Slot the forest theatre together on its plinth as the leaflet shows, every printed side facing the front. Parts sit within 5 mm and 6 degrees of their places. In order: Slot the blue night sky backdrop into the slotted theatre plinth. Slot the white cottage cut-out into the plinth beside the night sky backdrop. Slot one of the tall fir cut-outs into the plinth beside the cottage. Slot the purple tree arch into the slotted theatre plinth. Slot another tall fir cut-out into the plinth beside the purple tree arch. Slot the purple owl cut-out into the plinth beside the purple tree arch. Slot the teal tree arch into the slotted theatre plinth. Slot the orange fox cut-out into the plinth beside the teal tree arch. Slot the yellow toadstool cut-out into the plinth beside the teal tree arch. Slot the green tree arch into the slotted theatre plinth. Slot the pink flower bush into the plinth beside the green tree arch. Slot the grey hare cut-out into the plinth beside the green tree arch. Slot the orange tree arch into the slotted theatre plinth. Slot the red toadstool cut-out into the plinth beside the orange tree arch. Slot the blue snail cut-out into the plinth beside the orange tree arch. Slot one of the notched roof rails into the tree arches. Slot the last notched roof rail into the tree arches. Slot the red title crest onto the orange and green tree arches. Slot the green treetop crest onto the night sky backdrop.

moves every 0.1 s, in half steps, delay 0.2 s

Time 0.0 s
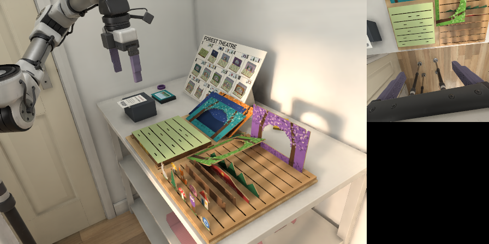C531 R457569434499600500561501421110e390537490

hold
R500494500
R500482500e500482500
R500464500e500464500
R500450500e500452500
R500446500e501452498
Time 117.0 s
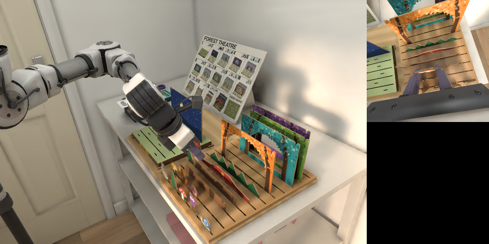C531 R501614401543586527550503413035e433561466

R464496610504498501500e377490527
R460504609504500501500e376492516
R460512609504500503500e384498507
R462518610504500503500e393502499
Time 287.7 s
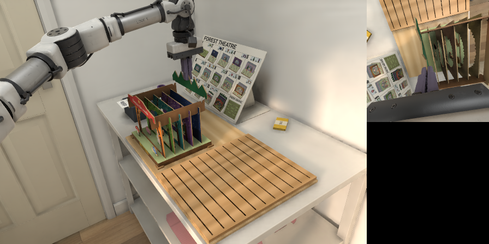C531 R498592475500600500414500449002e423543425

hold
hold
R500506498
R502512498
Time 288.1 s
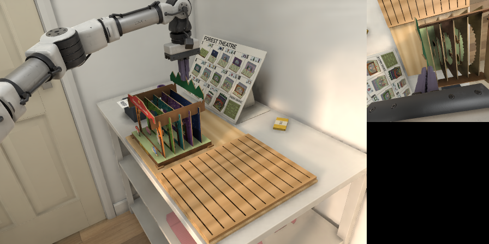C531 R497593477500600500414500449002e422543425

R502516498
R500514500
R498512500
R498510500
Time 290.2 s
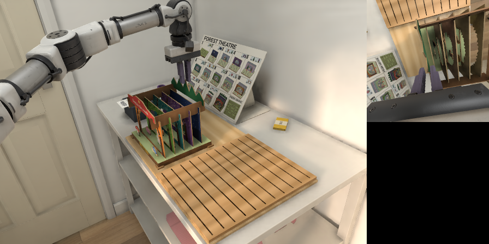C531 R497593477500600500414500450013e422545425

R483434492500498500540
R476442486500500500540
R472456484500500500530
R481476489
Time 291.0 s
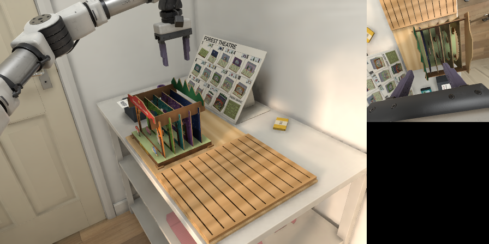C531 R491576474500600500414500449070e416535424

hold
hold
hold
hold
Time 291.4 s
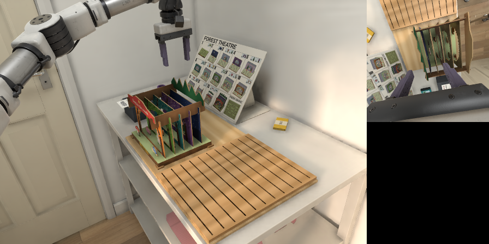C531 R491576474500600500414500449070e417535424

hold
hold
hold
hold
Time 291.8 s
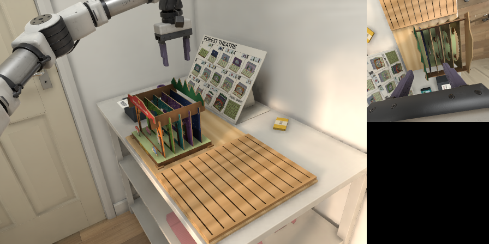C531 R491576474500600500414500449070e417535424

done
